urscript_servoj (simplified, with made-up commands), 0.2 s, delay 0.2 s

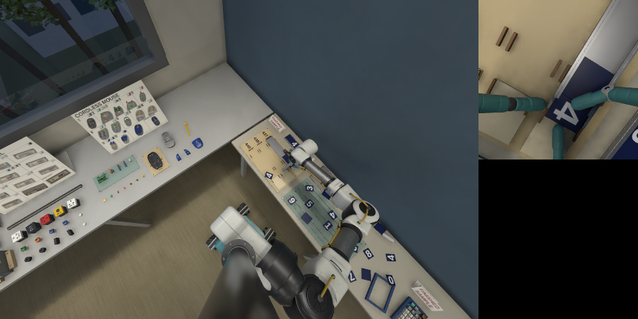R joints 69 12 -101 86 71 -70 88, 531 85 -14, -2 7 -100, 99 -16 -3, 34, tips 0 -23 167, 21 12 167, -20 12 168. Torso joints 453. Base. Camera 21 34 1144, 26 25 -93, 69 -72 0
servoj([1.2038, 0.2016, -1.7691, 1.4984, 1.2438, -1.2224, 1.5357])
rq_move(205)
set_thumb([0.000, -0.023, 0.167])
set_index([0.021, 0.012, 0.167])
set_middle([-0.020, 0.012, 0.168])
set_torso([0.453])
set_base([0.000, 0.000, 0.0000])

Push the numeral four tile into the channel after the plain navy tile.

servoj([1.2079, 0.2039, -1.7739, 1.5026, 1.2467, -1.2196, 1.5382])
rq_move(217)
set_thumb([0.000, -0.019, 0.166])
set_index([0.017, 0.009, 0.166])
set_middle([-0.015, 0.009, 0.166])
set_base([0.000, 0.000, -0.0001])
